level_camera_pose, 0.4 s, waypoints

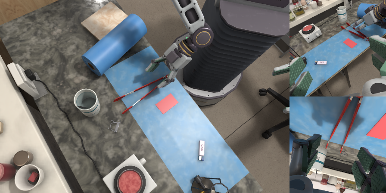R 99 745 354, -59 70 -40, 56 1 -83, 72. L 453 560 229, -86 50 -7, -12 -6 99, 112. Camera 847, 6 94 34, 100 -7 0
R525686339441570460556501417072 L613640307414550493488494599112

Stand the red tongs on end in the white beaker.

R518702334441570461556501417072
